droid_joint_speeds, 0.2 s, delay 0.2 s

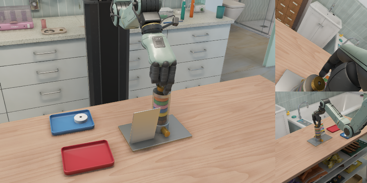R joints 1 29 86 1 -78 -1, 756 15 1027, 0 1 -100, 100 1 0, 23, tips 19 27 149, 20 85 150, 8 53 88, -14 48 80. Torso joints 769. Camera 1489 -292 1438, -84 26 -48, 28 96 3

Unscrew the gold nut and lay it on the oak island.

[-0.28, 0.16, -0.25, -0.88, -0.38, 1.47, 0.80, 0.000, 0.000, 0.000, 0.000, 0.000, 0.000, 0.000, 0.000, 0.000, 0.000, 0.000, 0.000, 0.000]
